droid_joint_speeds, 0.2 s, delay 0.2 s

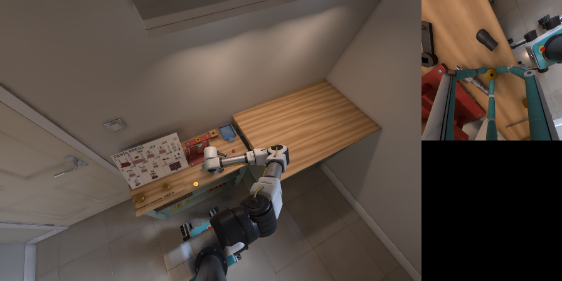R joints 46 54 -86 118 51 -75 -50, 414 -219 15, 0 0 -100, -48 88 0, 25, tips 0 -18 198, 16 9 199, -17 10 199. Torso joints 463. Camera 37 -38 1211, 44 -21 -87, -44 -90 0

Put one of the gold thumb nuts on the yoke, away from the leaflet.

[0.33, 0.19, 0.07, 0.41, 0.34, -0.28, -0.67, 0.94, 0.000, 0.000, 0.000, 0.000, 0.000, 0.000, 0.000, 0.000, 0.000, 0.000]
